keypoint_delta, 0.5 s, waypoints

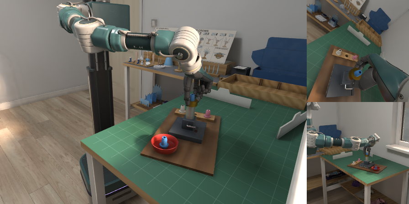R 146 240 604, 1 100 2, 68 -2 74, 36, tips 15 20 125, 24 71 126, 6 70 126, -10 40 66, -21 39 59. Camera 1179, 1 39 92, 100 -4 0

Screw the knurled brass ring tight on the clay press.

R498498499500500533501501467t502522494i499490497m500493497r500500495l501501495
